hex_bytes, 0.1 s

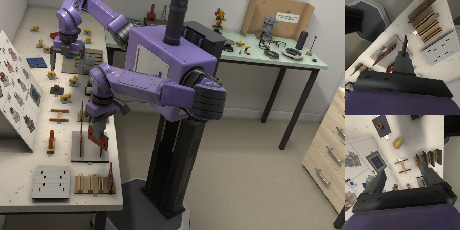R -288 682 1301, 0 100 0, 100 0 3, 94. L -106 733 991, 0 100 0, -62 0 -78, 3. Base. Camera 863, 10 53 84, 98 -19 0

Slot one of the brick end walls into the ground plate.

8008008008008008000007927B07D07FE7FC72DFF5800800800
